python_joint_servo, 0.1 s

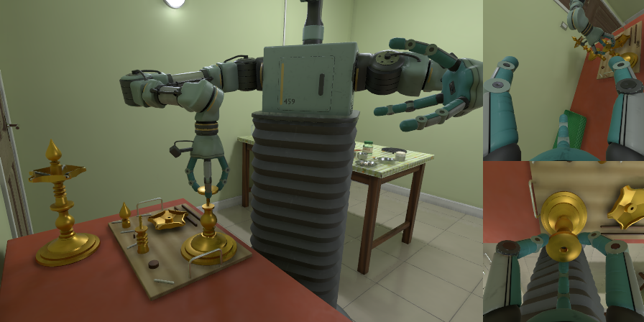R joints 79 46 -92 130 -135 105 20, 369 -185 197, -1 0 -100, -86 -51 0, 51, tips 0 -33 146, 30 16 146, -28 17 146. L joints 46 84 -48 118 -27 50 148, 411 225 452, 25 -96 -10, -88 -18 -43, 142, tips 0 82 147, 71 -41 147, -71 -41 147. Torso joints 462. Base. Camera 974 185 459, -88 -40 -25, -41 91 1
right.servo_j([1.379, 0.807, -1.608, 2.269, -2.362, 1.836, 0.351])
right.gripper.move(0.051)
right.move_thumb(0.000, -0.033, 0.146)
right.move_index(0.030, 0.016, 0.146)
right.move_middle(-0.028, 0.017, 0.146)
left.servo_j([0.800, 1.462, -0.834, 2.068, -0.473, 0.871, 2.585])
left.gripper.move(0.142)
left.move_thumb(0.000, 0.082, 0.147)
left.move_index(0.071, -0.041, 0.147)
left.move_middle(-0.071, -0.041, 0.147)
torso.move(0.462)
base.move(0.000, 0.000, 0.000)

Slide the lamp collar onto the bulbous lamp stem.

right.servo_j([1.371, 0.805, -1.612, 2.265, -2.369, 1.830, 0.353])
right.gripper.move(0.036)
right.move_thumb(0.000, -0.019, 0.141)
right.move_index(0.012, 0.004, 0.138)
right.move_middle(-0.011, 0.007, 0.139)
